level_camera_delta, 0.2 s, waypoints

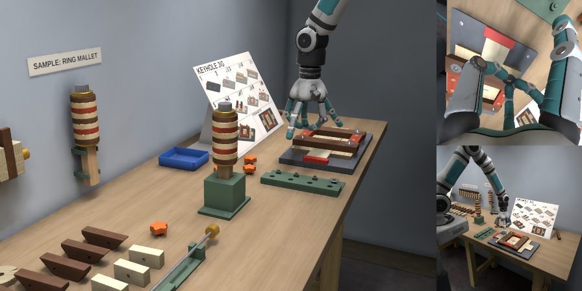R 252 371 1241, -1 100 -1, -58 1 81, 19, tips 0 -17 133, 99 -32 140, 10 14 133, -11 15 133, -103 -34 137. Base. Camera 1309, 0 32 95, 100 1 0

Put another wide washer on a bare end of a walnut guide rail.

R519494558501479500485t500503498i497501502m497498498r502497498l500500499 B500500500
